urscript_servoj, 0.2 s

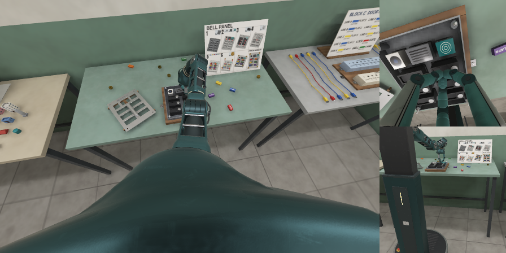R joints 11 54 44 35 -78 118, 674 -59 924, 0 0 -100, -66 -75 0, 0, tips 0 -8 153, 8 4 152, -8 4 153. Torso joints 696. Base. Head -7 62. Camera 94 -8 1571, 47 -5 -88, -12 -99 0
servoj([0.2006, 0.9346, 0.7680, 0.6067, -1.3550, 2.0676])
rq_move(254)
set_thumb([0.000, -0.008, 0.153])
set_index([0.008, 0.004, 0.152])
set_middle([-0.008, 0.004, 0.153])
set_torso([0.696])
set_base([0.000, 0.000, 0.0000])
set_head([-0.1170, 1.0827])

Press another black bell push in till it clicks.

servoj([0.2029, 0.9439, 0.6867, 0.6163, -1.2973, 2.0219])
rq_move(255)
set_thumb([0.000, -0.006, 0.152])
set_index([0.006, 0.003, 0.151])
set_middle([-0.006, 0.003, 0.151])
